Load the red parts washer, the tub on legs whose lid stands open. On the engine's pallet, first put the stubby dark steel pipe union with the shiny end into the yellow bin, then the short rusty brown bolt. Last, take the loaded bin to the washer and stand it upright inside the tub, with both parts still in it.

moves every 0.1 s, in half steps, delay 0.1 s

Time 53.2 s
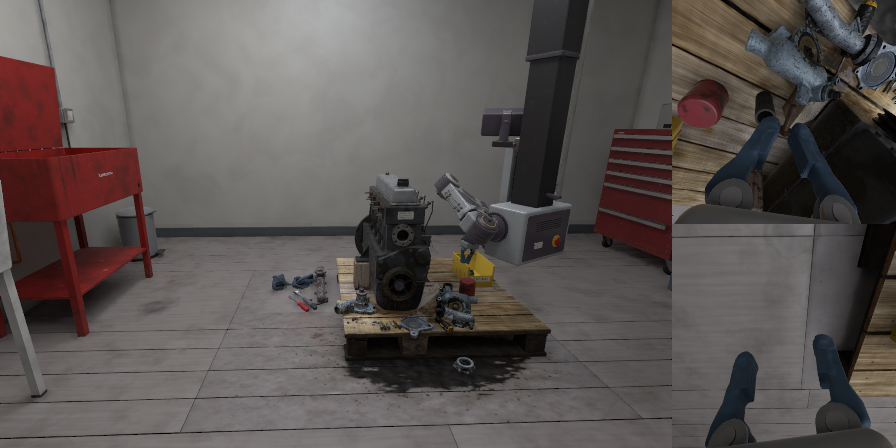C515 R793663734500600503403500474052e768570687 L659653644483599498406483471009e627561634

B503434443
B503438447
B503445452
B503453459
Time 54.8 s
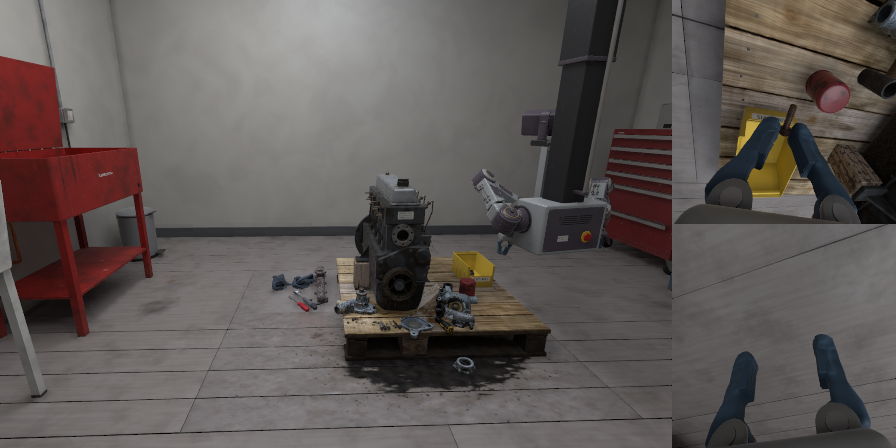C515 R859663723500600503400500498052e823570685 L706655673484599502401485495009e672562668

L477552606506500490500
L477558610506502490500
L479564609508502489500
L476572604506502490500
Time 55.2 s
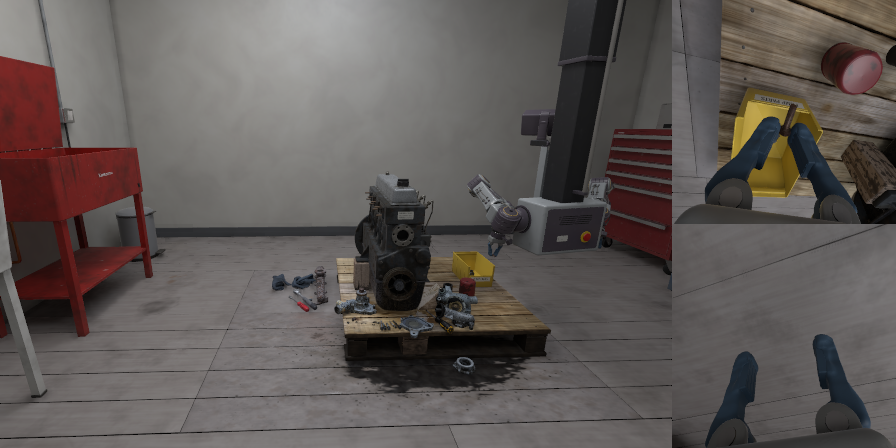C515 R859663724500600503400500498052e823570685 L702664691490599504401490495009e669570671

L478580598506500490500
L480588590506500490500
L482596581507500492500
L485604568505500493500
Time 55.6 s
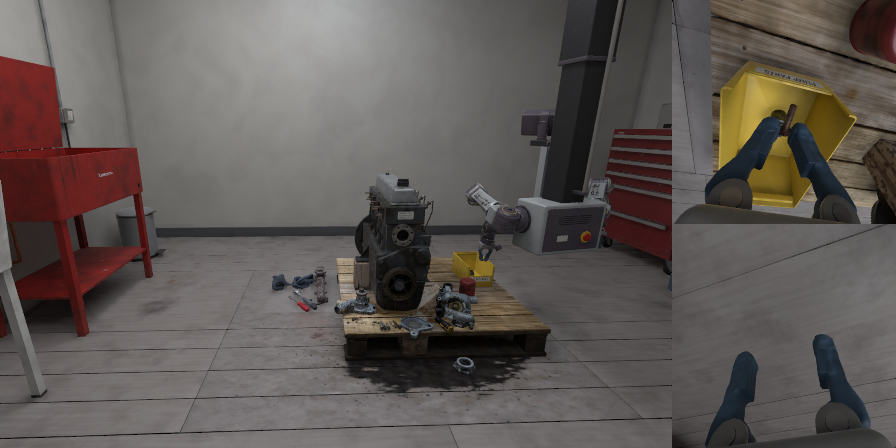C515 R859663724500600503400500498052e823570685 L699681708496600507400496494009e670582675

L488610555505502493500
L492612538
L495608525504502496500
L498596514505500497500
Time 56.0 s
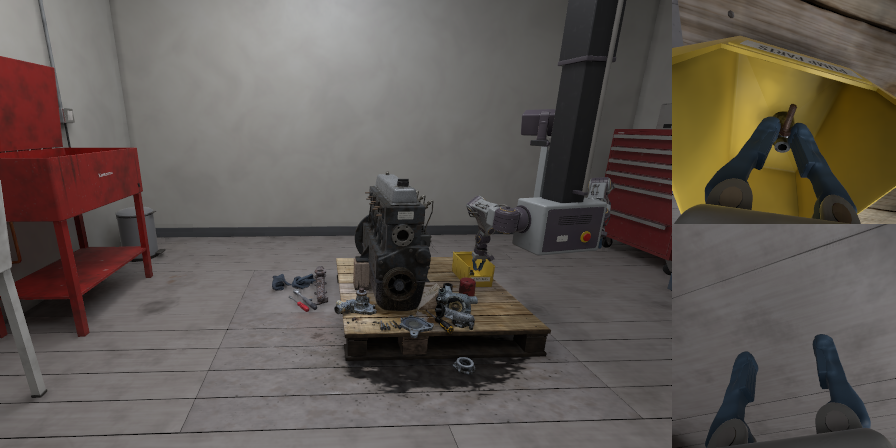C515 R859663724500600503400500498052e823570685 L697697714499600508400499495009e675598677

L501582506
L502564504
L501548502
L501528502
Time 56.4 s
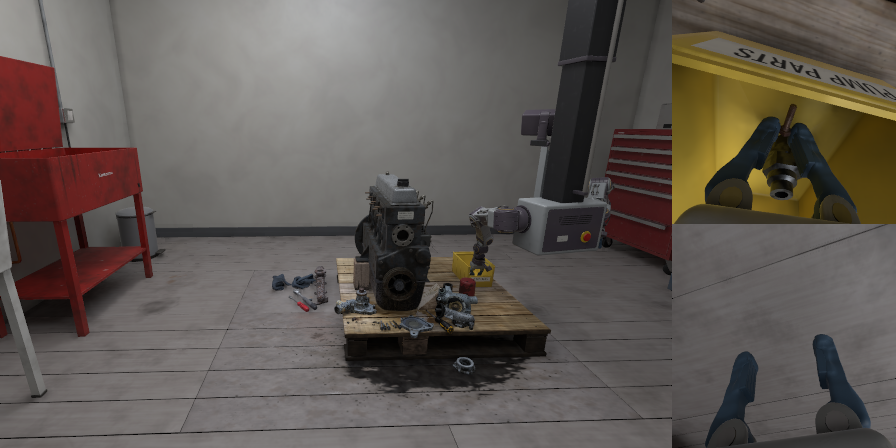C515 R859663724500600503400500498052e823570685 L697709715499600510400500495009e678609675

L500514500
hold
hold
hold
hold
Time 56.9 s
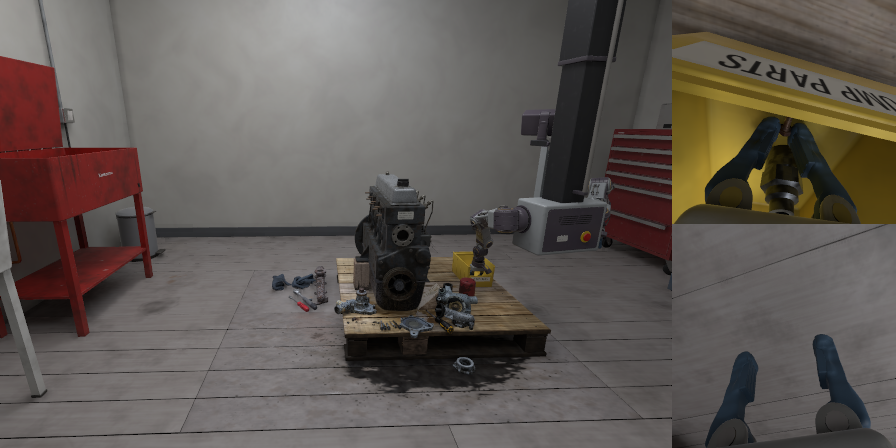C515 R859663724500600503400500498052e823570685 L697711715499599510400500495009e679611675

hold
hold
hold
L498500501499500498531
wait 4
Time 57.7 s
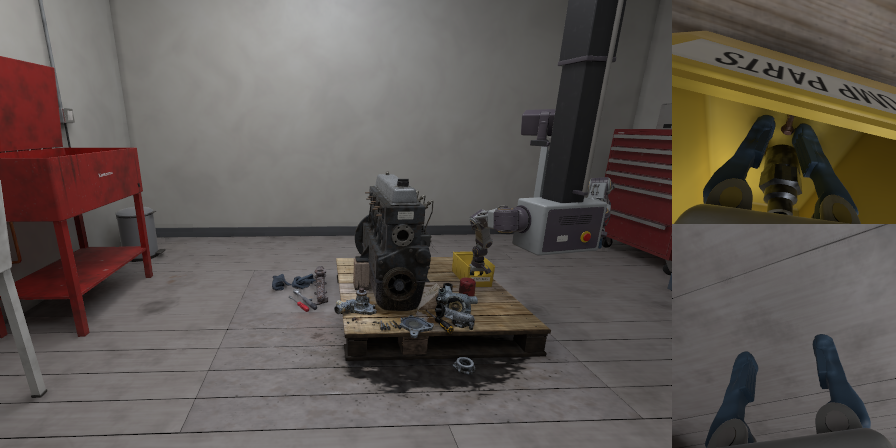C515 R859663724500600503400500498052e823570685 L697711715500600510400501495030e678611675

hold
L499500498
hold
L499490498
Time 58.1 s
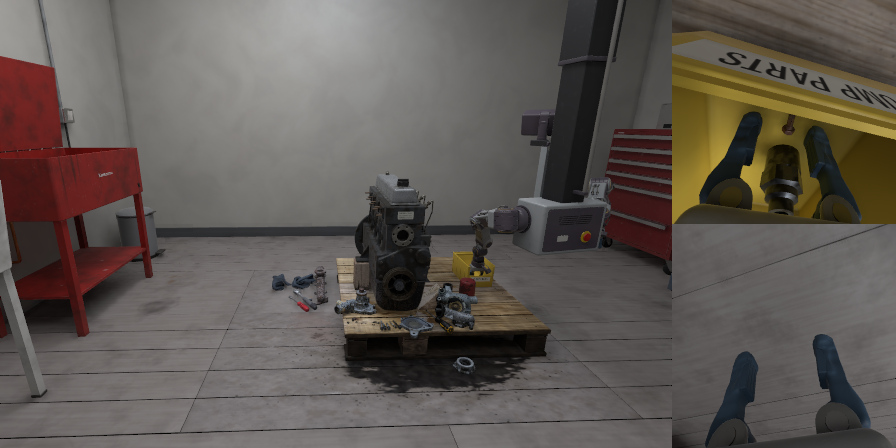C515 R859663724500600503400500498052e823570685 L697711715500600510400501495040e678611675

L500472500
L501444502e479454511
L500416504499500498500e467432510
L499396512498500496500
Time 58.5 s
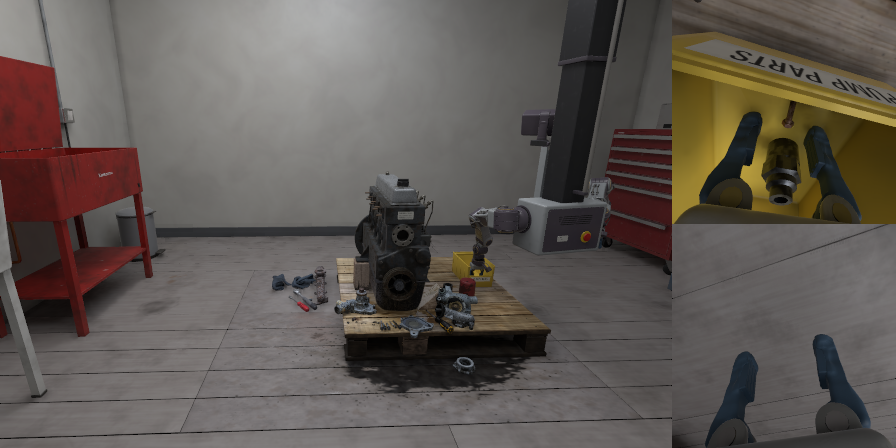C515 R859663724500600503400500498052e823570685 L697703715500600510400501495040e675604676

L495382521496500491500
L487382531494502487500
L472388543494502483500
L452404551493502481500
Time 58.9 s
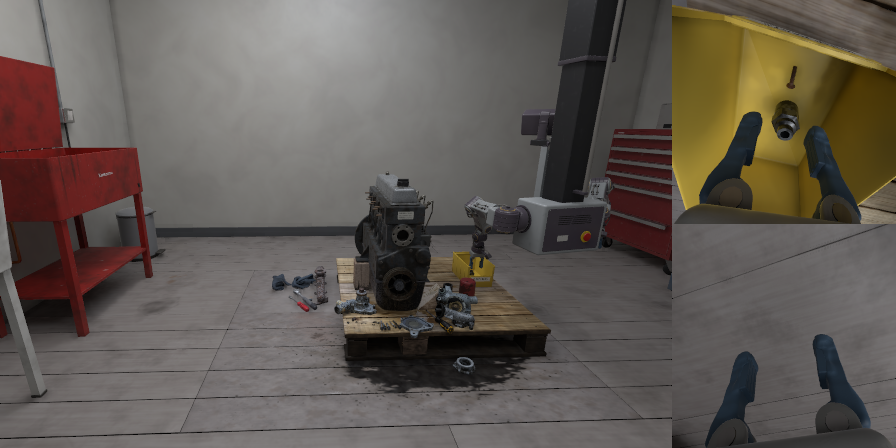C515 R859663724500600503400500498052e824570685 L695686719505600508400506495040e669590676

L434424555492502479500
L424452549492502479500
L428482539492502479500
L445502523494502483500
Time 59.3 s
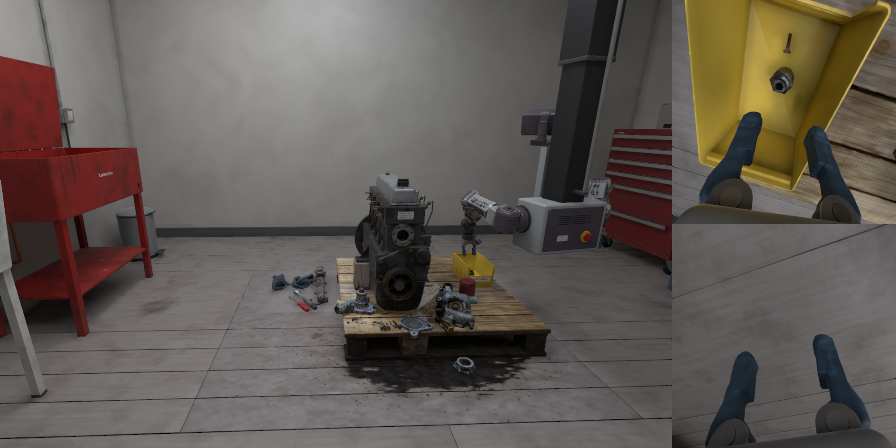C515 R859663724500600503400500498052e824570685 L685674727517599504402517495040e663588675

L470508513
hold
L498502501
hold
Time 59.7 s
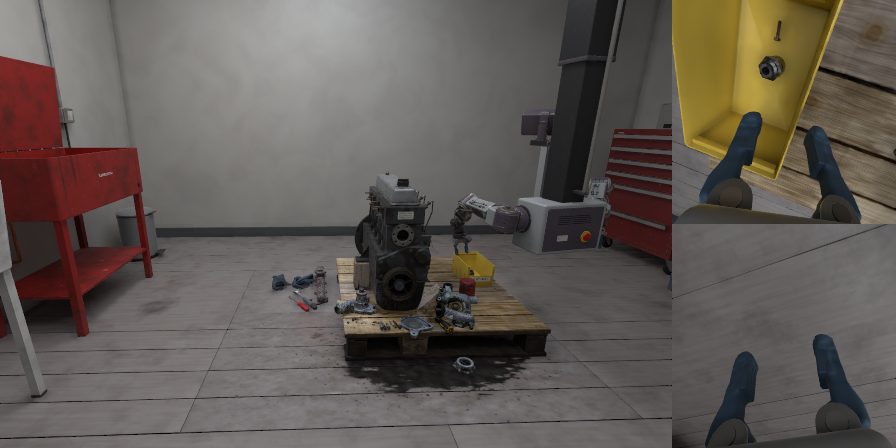C515 R859663724500600503400500498052e824570685 L680675729523597501403523496040e663591675

hold
L496520497512496501500
L496538497521494501500
L497560495521494501500
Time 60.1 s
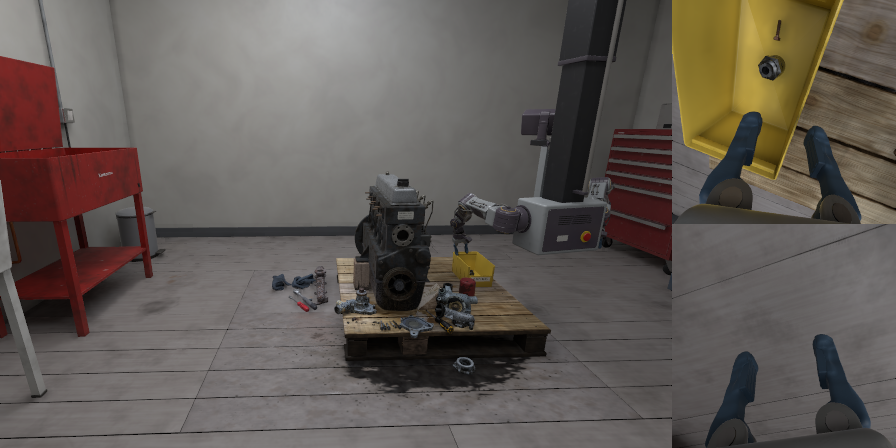C515 R859663724500600503400500498052e824570685 L679678729522597506403523496040e660591674

L498566496516498501500
L499568498
L500560500
L502550499
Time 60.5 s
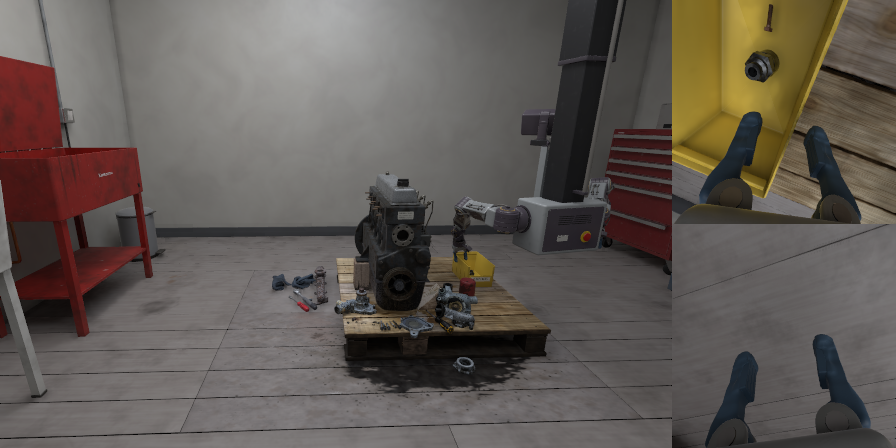C515 R859663724500600503400500498052e824570685 L679688729522597513403523496040e659598674

L500538500
hold
L500510500
hold
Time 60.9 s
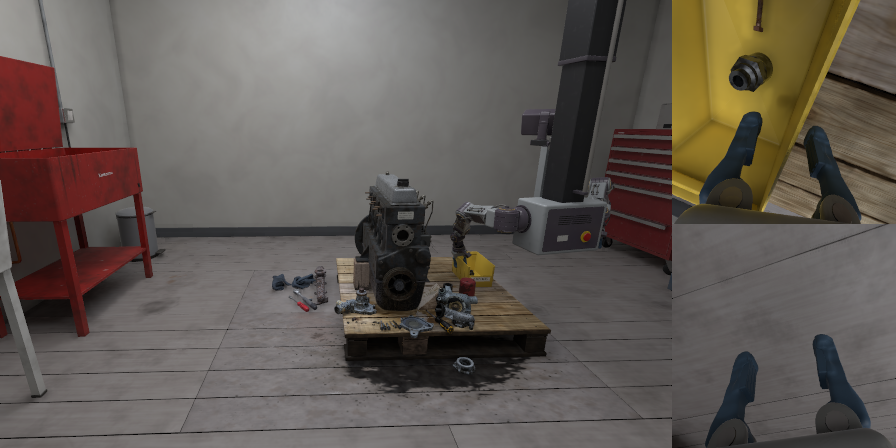C515 R859663724500600503400500498052e823570685 L679694729522597513403523496040e660602674

hold
L500500500
hold
L500500500500498500460
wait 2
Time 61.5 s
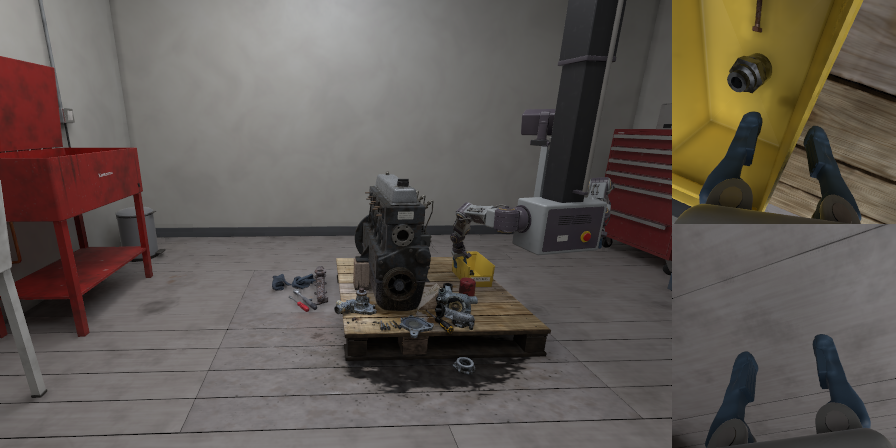C515 R859663724500600503400500498052e824570685 L679694729522597513403522496037e660602674

hold
hold
hold
hold
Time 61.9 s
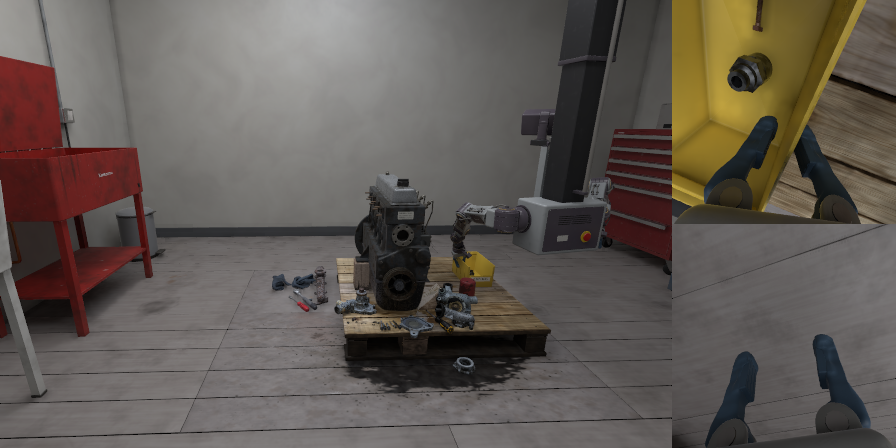C515 R859663724500600503400500498052e824570685 L679694729522597513403522495005e660602674

hold
hold
hold
hold
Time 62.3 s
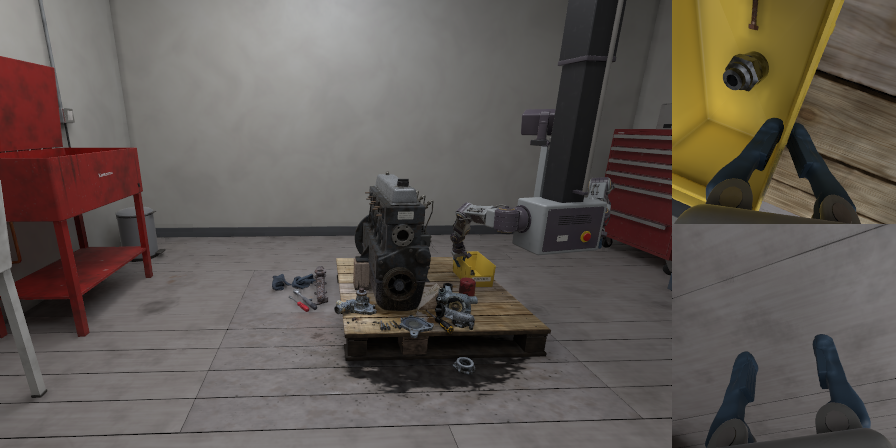C515 R859663724500600503400500498052e824570685 L679694729522597514403522496003e660602674

hold
R500492500 L500476500499500498500
R500484500 L500450500
R497476499 L494414501
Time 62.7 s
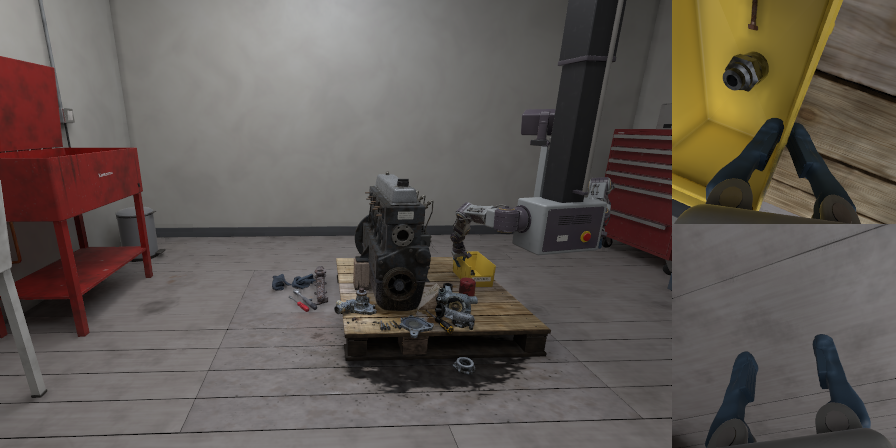C515 R859663724500600503400500498052e823569685 L679692728522597513403522496003e659599674

R494472501498500501500 L487390502501498497500
R494470501497500499500 L481372503e456414479
R496466500 L476366501499496494500e458416474
R497466499497502499500 L470364499499496494500
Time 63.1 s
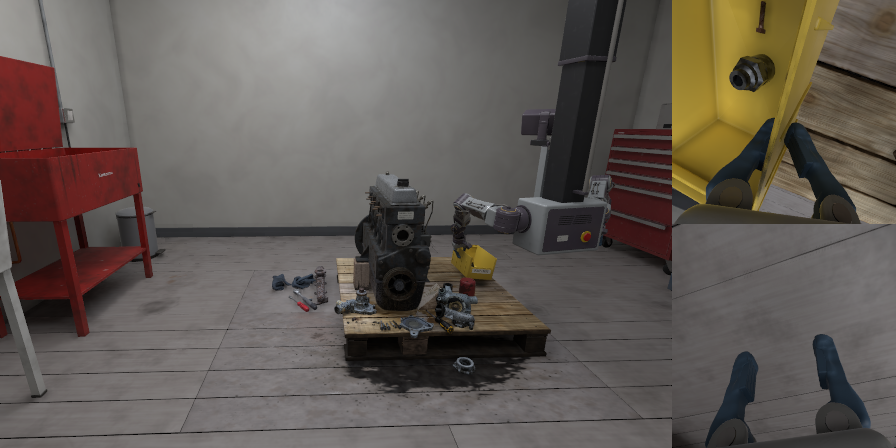C515 R858658724500600502400501498052e822566684 L677675728521597514403522495003e653585671

R497464499 L463364498501496493500
R496466500 L459366498502494495500
R495464498497500499500 L456366497502494495500
R495464498496500500500 L453368496499494494500
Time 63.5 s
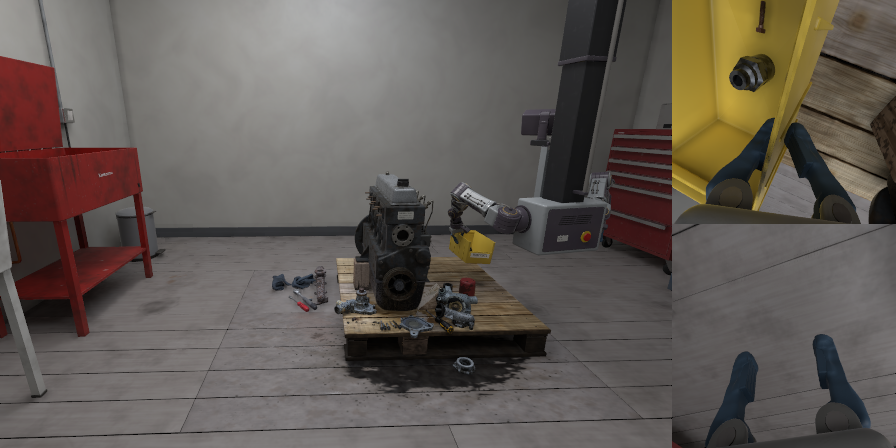C515 R857651723501600501400501499052e820562683 L670650728523596515403525492003e648572665

R497466499 L452368497499496494500
R496468500 L450370498501494493500
R497470499497500499500 L450370498
R496470497 L447372497502494495500
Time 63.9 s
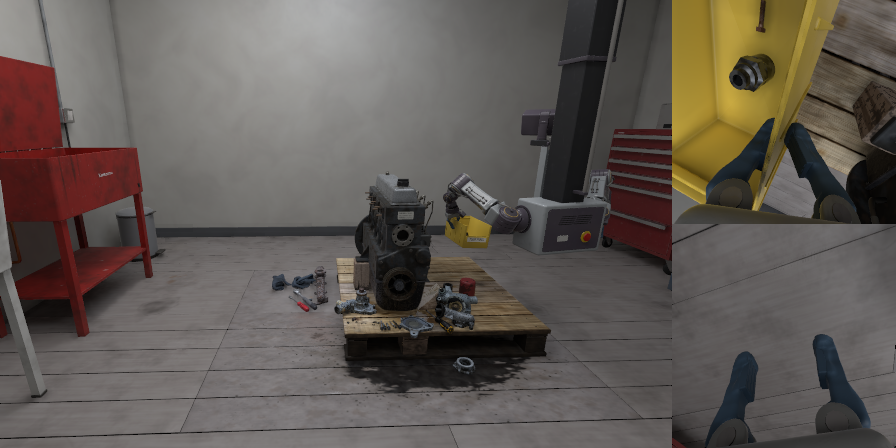C515 R857646723501600499400501499052e819559682 L663631727525596515404527490003e647561659

R496472497 L446370496502494495500
R496472500 L446372496501492493500
R496474500498500501500 L447374497501492493500
R497476499 L449382496501494493500
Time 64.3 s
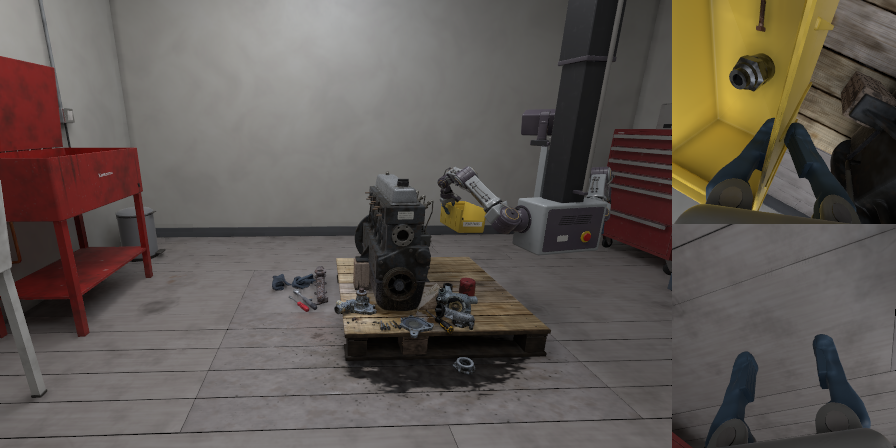C515 R856641722501600498400501499052e817556680 L654610726527595515405529486003e651554656

R497478499497502499500 L453390496502494495500
R497478499 L458402496503496496500
R497482499 L465416497503496496500
R498486501 L477442498
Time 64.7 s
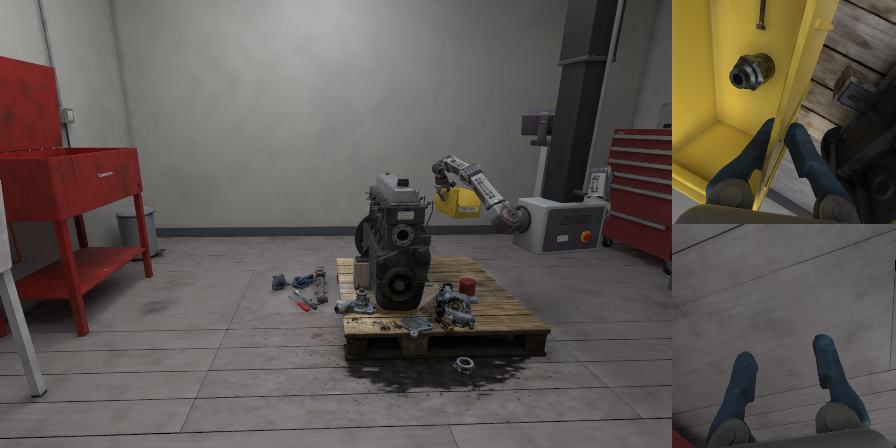C515 R856637722502600497400502499052e816554680 L646593725529594517406531484003e656553657

hold
hold
hold
hold
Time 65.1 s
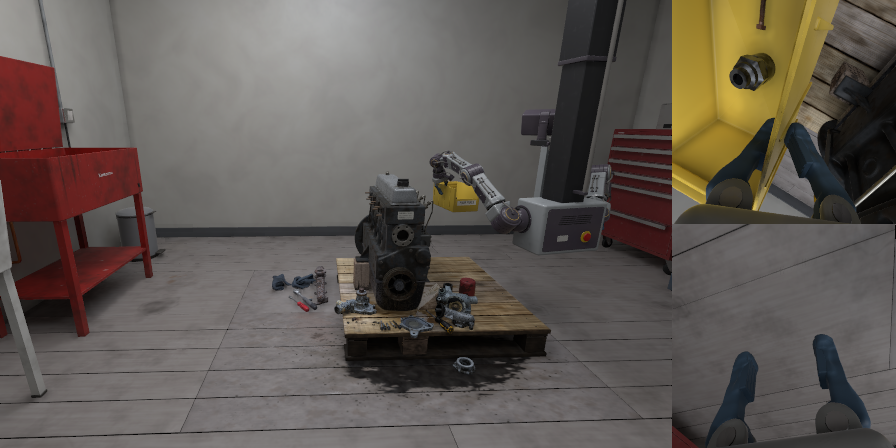C515 R856636722502600497400502499052e816554679 L644588725529594517407531483003e656553657

hold
L498496501500500496500
hold
R496500502
hold
L500496500
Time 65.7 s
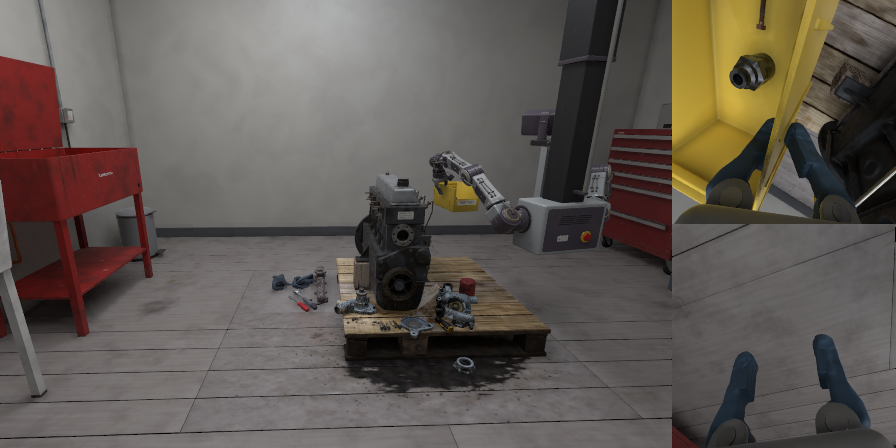C515 R856636722502600497400502499052e816554679 L644588725529594517407532483003e656553657

hold
hold
L500494500
R500494500 L500490500
R500486500e500486500 L500482500e501488502
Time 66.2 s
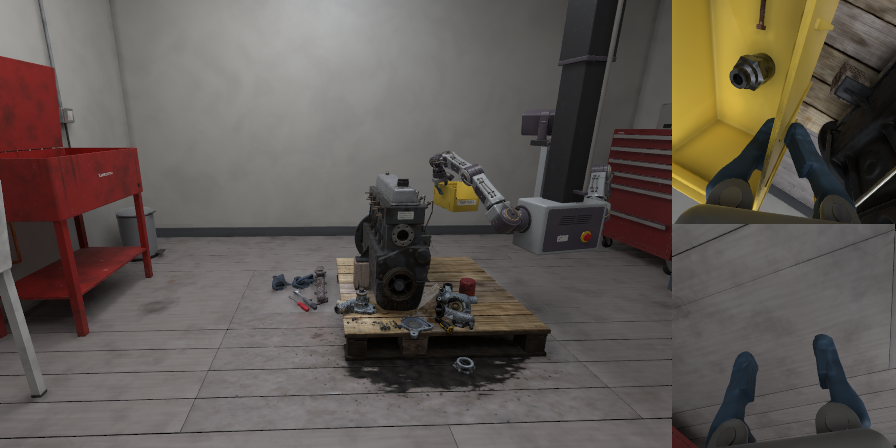C515 R855636722502600497400502499052e816554679 L644587725529594517407532483003e656553657

R498476501e500476500 L500472500e501476502
R499466503e501464502 L500462500e500462500
R499458503e501458502 L498454501e500456500
R501448502e500450500 L498446501e500450500
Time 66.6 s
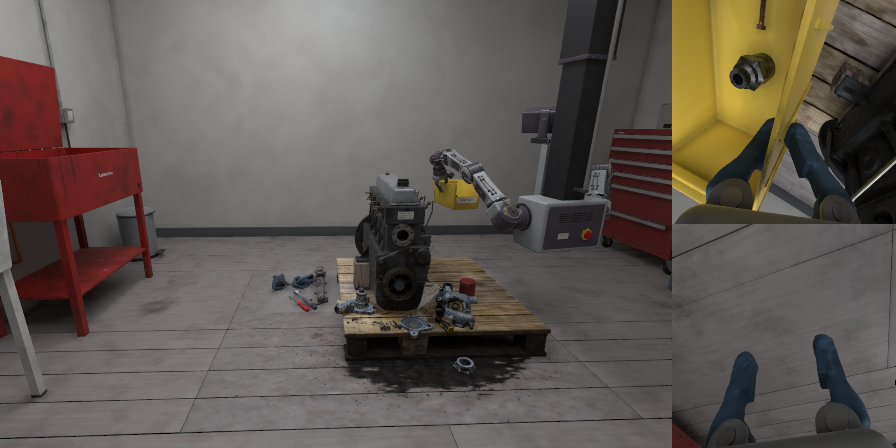C515 R855632722502600497400502499052e816548679 L644583725529594517407532483003e657548658

R500442500e499444498 L498438501e500446500
R500434500e498440496 L500430500e503444501
R498432501e498440496 L500428500e503444501
R499438503e499442498 L500436500503500496500e500444500
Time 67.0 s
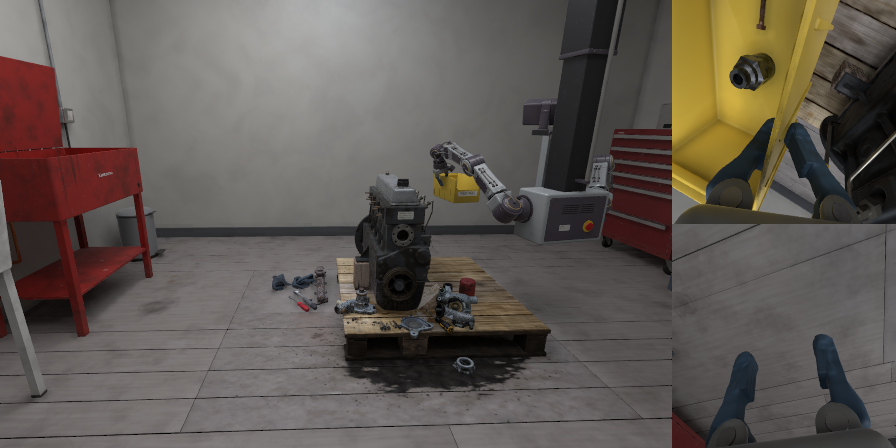C515 R856620722502600497400502499052e815538679 L644571725529594517407532483003e657539658

R499440503e500444500 L500438500e500444500
R500444500e500444500 L500440500e499444498
R500444500e500444500 L500440500e500444500
R500444500e500444500 L498442501e499444498
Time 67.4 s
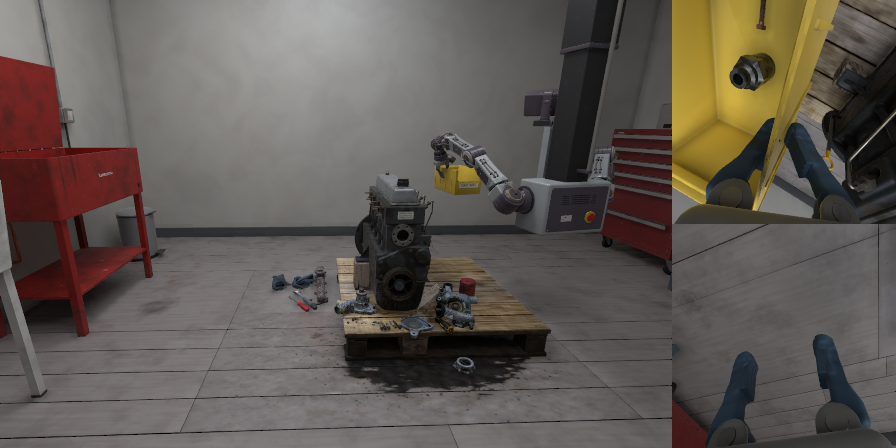C515 R856610722502600497400502499052e815529679 L644561725530594518407533483003e657529658

R498444501e500444500 L498440501e499444498
R498446501e500446500 L498442501e499444498
R498446501e500446500 L500442500e499444498
R500446500e502446499 L500444500e499444498
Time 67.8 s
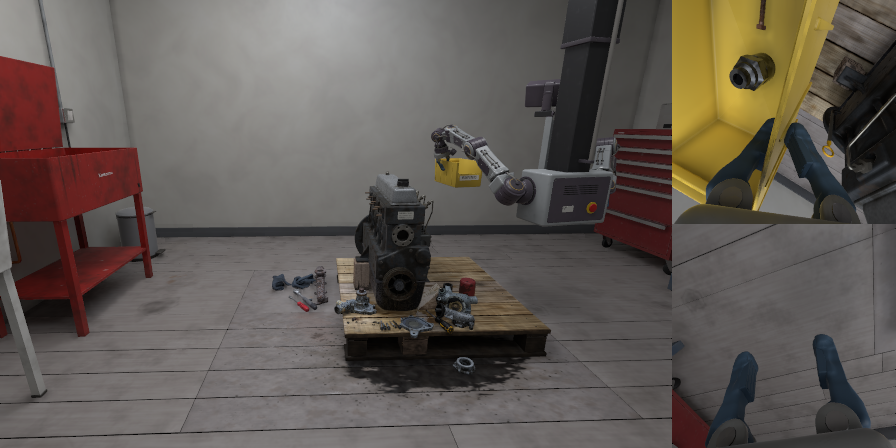C515 R855602722502600497400502499052e815519679 L644553725530594518407533483003e657520658

R500444500e502446499 L500442500e500444500
R500442500e500444500 L500440500e500444500
R499444503e500446500 L500440500e499444498
R499448503e501448502 L500442500e499444498
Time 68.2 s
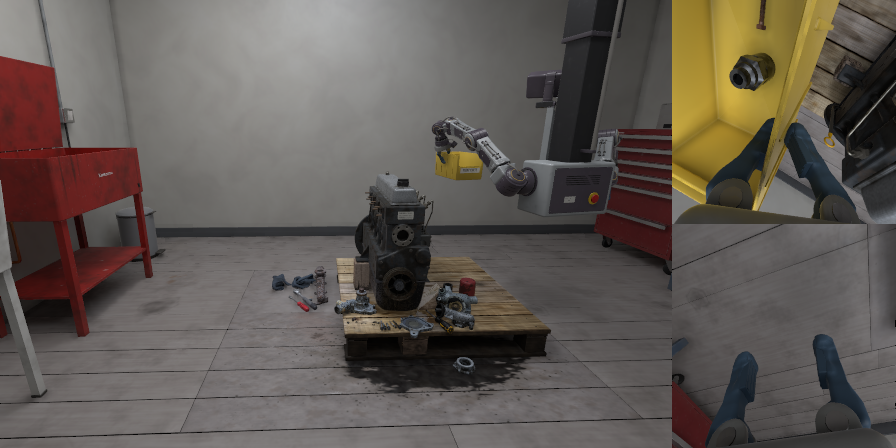C515 R856592722501600497400501499052e815510679 L644544725530594518407533483003e657510658

R498448501e500448500 L500442500e499444498
R500444500e500446500 L500442500e500446500
R500446500e500446500 L498444501e499446498
R500446500e500446500 L498442501e500446500
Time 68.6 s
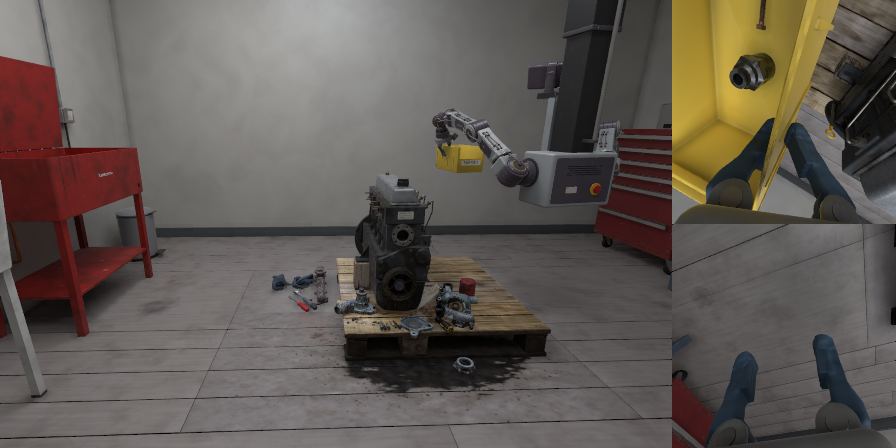C515 R856583722502600497400501499052e815501679 L644534725530594518407533483003e657501658

R498446501e500446500 L500442500e499444498
R498446501e500446500 L500442500e499444498
R499444503e500446500 L500440500e499444498
R501442502e500446500 L500440500e500446500
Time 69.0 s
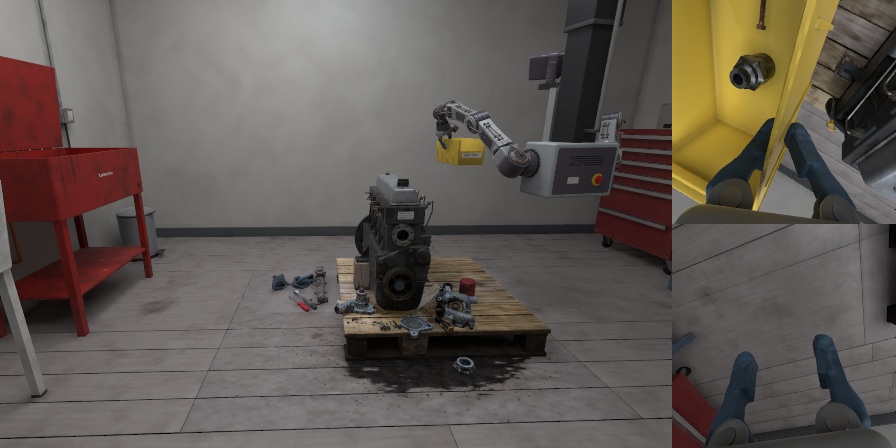C515 R855574722502600497400502499052e815491679 L644525725529594518407533483003e657492658

R500446500e500446500 L500442500e500446500
R500444500e500446500 L500442500e500446500
R500446500e500446500 L500442500e499446498
R498446501e500446500 L498442501e499446498
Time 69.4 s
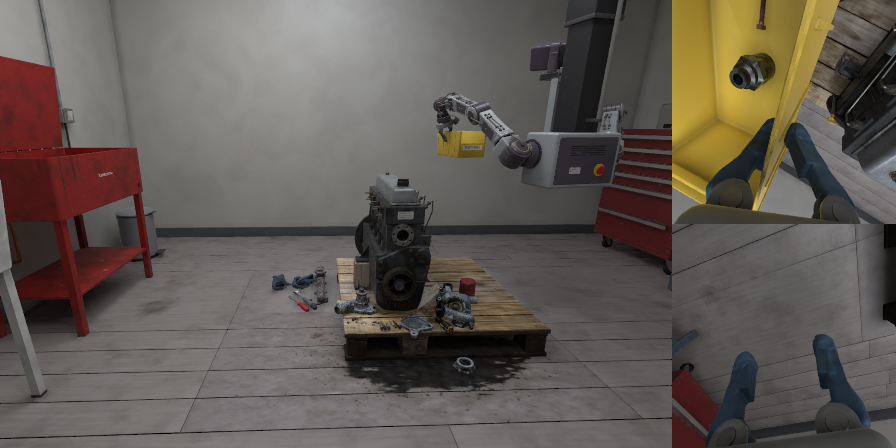C515 R856564722502600497400502499052e815482679 L644516725530594518407533483003e657482658

R498446501e500446500 L498444501e499444498
R498450501e503446501 L500446500e496444497
R500454500e504450503 L500452500e496442497
R500464500e504458503 L500458500e496450497
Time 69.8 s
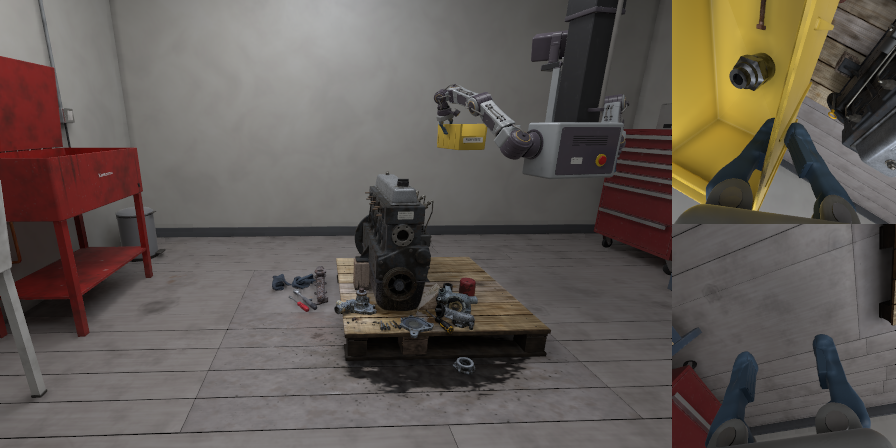C515 R855555722502600497400502499052e816473679 L644507725529594518407532483003e657473658

R501472502e502470504 L500468500e496464497
R499482503 L500478500e499480498
Le499492498
hold
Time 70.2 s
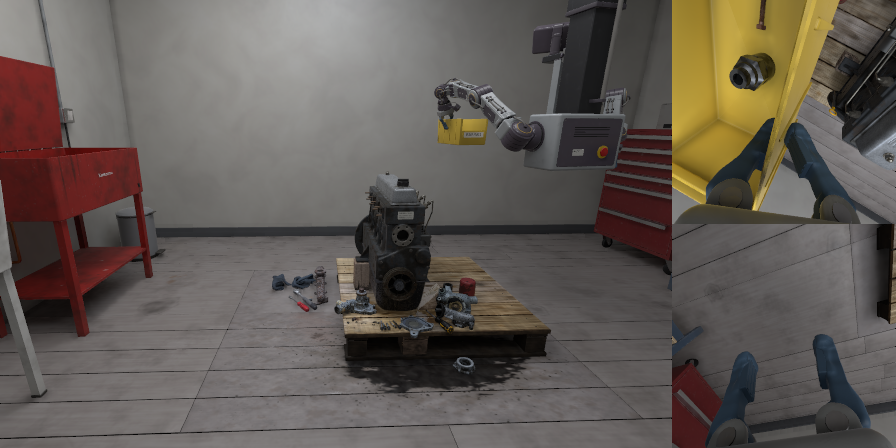C515 R856551722501600497400501499052e816469680 L644502725530594518407533483003e656468658

R500498500
hold
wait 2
B500502500
B501506500
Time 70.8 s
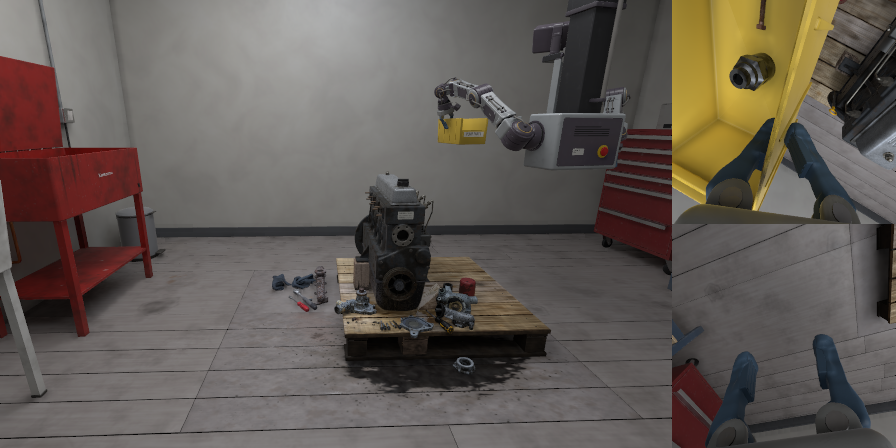C515 R855551722502600497400502499052e815469679 L644502725530594518407533483003e656468658

B502511500
B502516500
B503520500
B504525499
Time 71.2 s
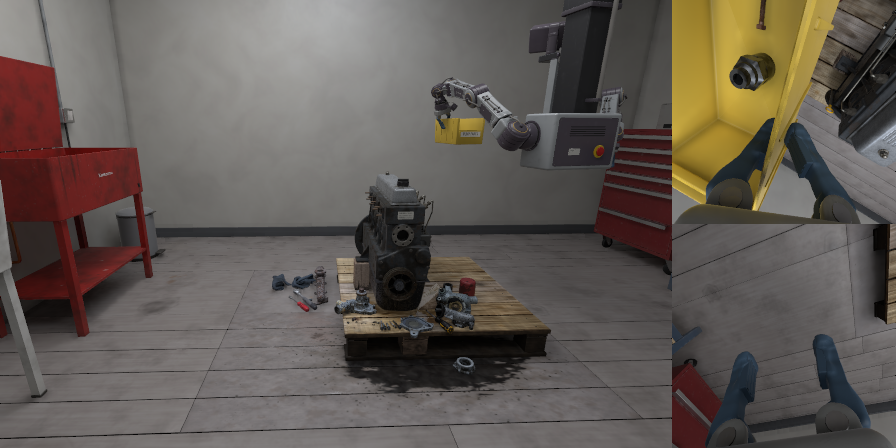C515 R848551722502600497400502499052e809469679 L637502724530594518407533483003e650468657

B504530499
B505535499
B506539500
B506543499
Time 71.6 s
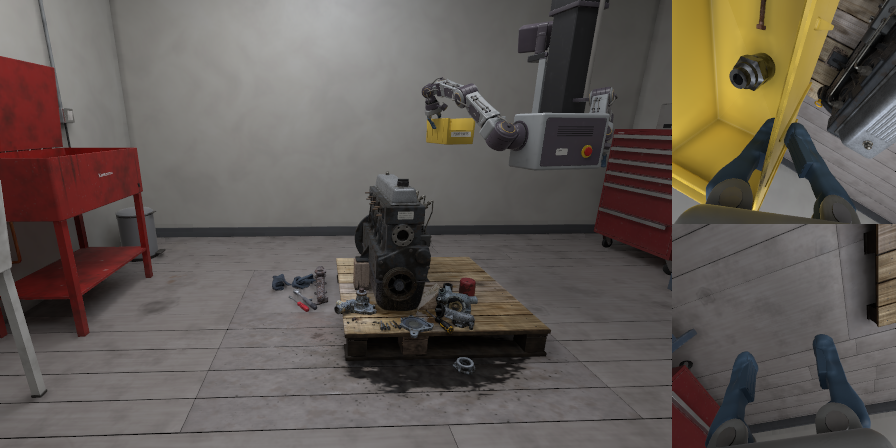C515 R835551720502600497400502500052e795469678 L624502724530594518407533483003e636468656

B507547499
B508551499
B508555499
B508559499
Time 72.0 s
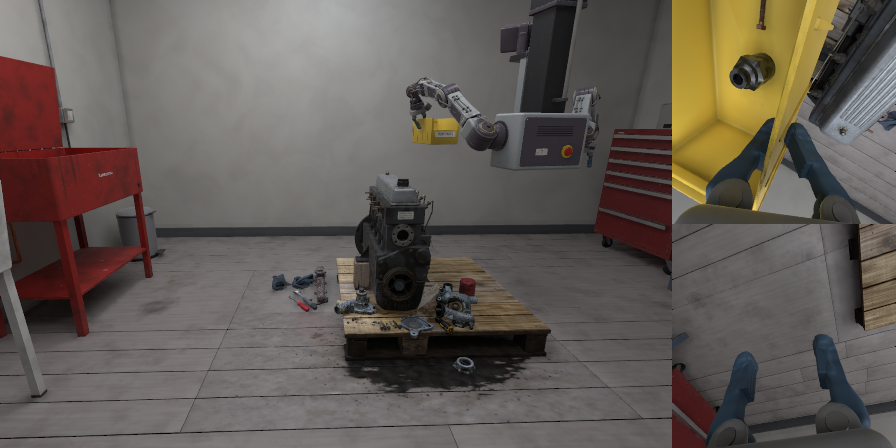C515 R814551718502600497400502500052e774469676 L603502722530594518407533484003e615468655

B509562499
B510564499
B510567499
B510569498
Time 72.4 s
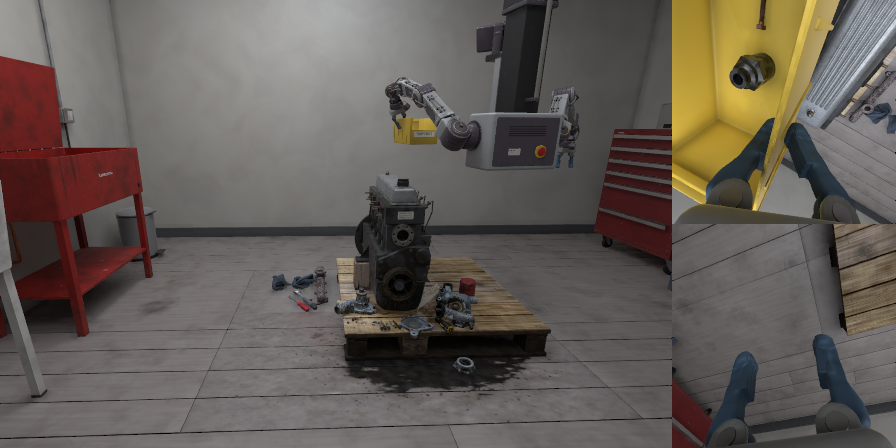C515 R788551716502600497400502500052e747469673 L576502721530594518407533484003e588468653

B510571498
B511573499
B511575499
B511576498
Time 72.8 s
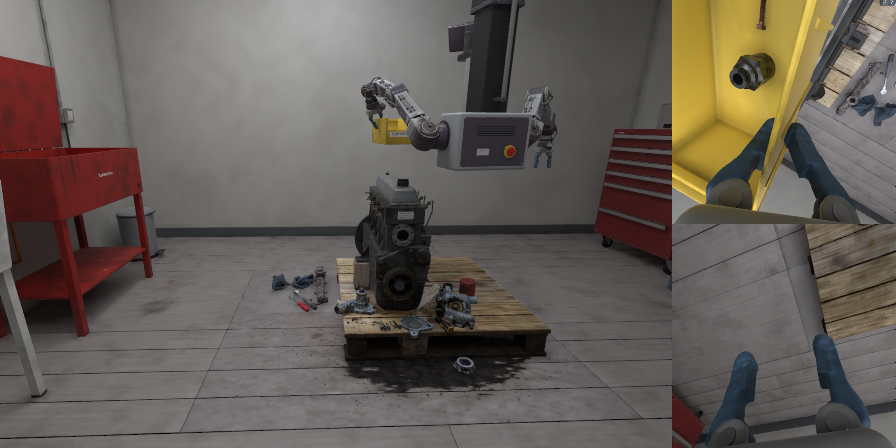C515 R757551713502600497400502501052e717469671 L546502719530594518407533484003e557468651

B511576498
B511576499
B512577499
B512577498
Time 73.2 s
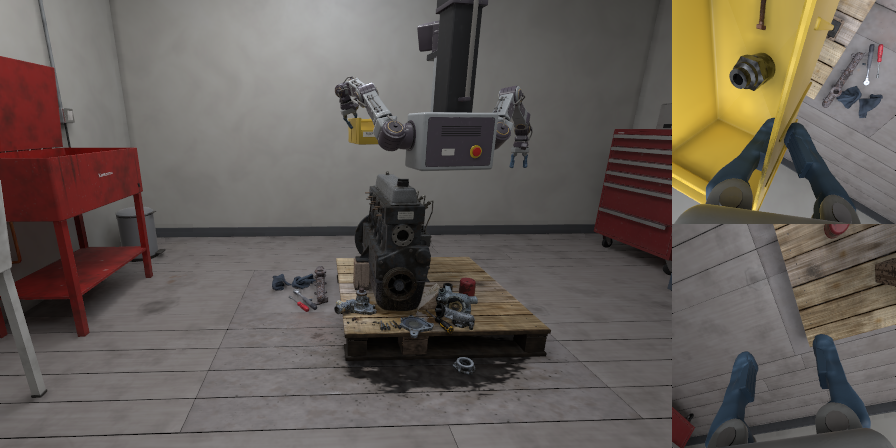C515 R725551710502600497400502501052e684469668 L514502717530594518407533485003e525468649

B511576498
B511575499
B511574499
B511572499
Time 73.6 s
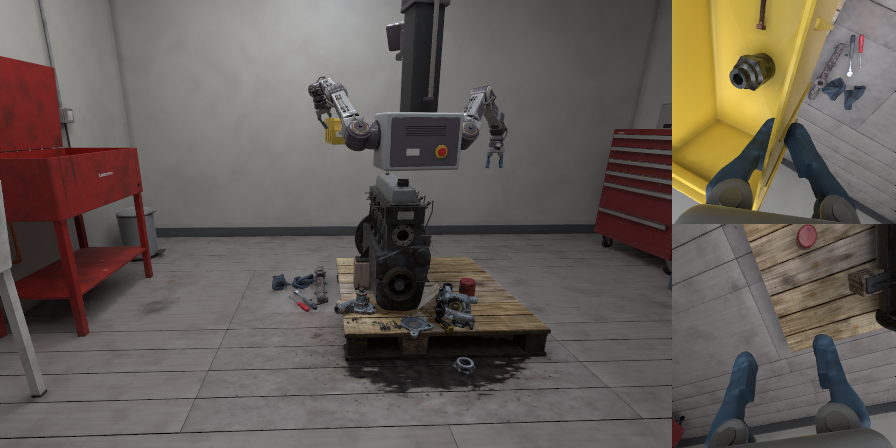C515 R690551708501600497400501502052e653469666 L478502715530594517407533485003e493468648

B510570498
B510568498
B510566499
B509563499
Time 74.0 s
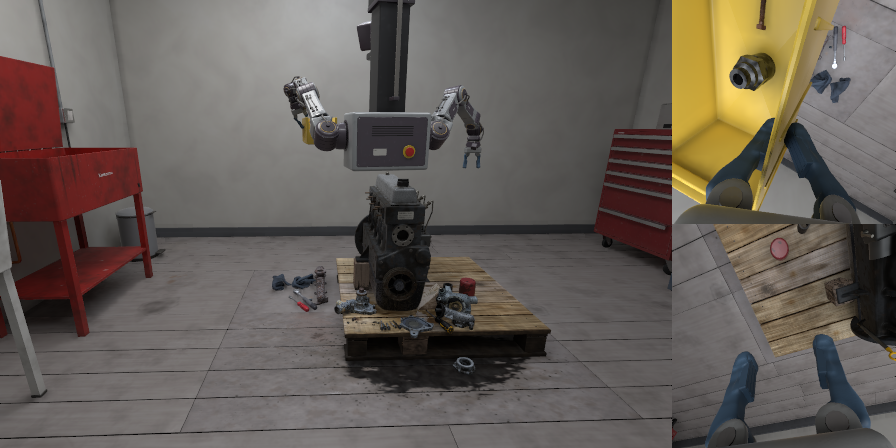C515 R661551705501600497400501502052e624469664 L450502714530594517407533486003e464468646

B509560499
B508556499
B508553499
B507549499
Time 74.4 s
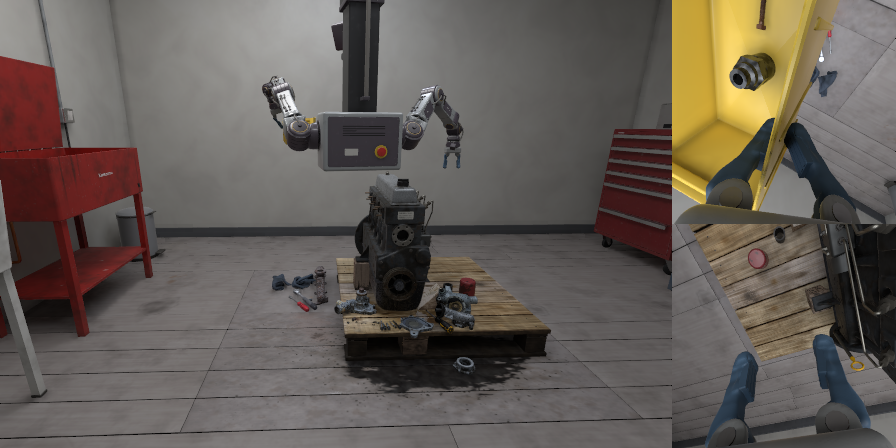C515 R641551704501600497400502502052e600469662 L429502713530594517407533486003e440468645

B507545499
B506541499
B505537499
B504532499
